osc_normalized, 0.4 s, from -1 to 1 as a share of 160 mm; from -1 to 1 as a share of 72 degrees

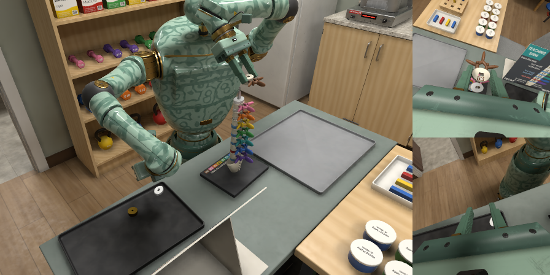R 478 -347 853, -70 -12 -70, -17 98 0, 36. L 528 -26 1133, 63 28 -72, 40 -91 0, 38. Base. Camera 1227 -463 1503, -75 32 -58, 40 91 -1

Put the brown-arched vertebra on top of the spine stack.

[0.128, 0.132, -0.092, 0.007, 0.051, -0.281, 0.34, -0.003, 0.002, 0.003, 0.000, 0.000, 0.000, 0.49, 0.000, 0.000, 0.000]
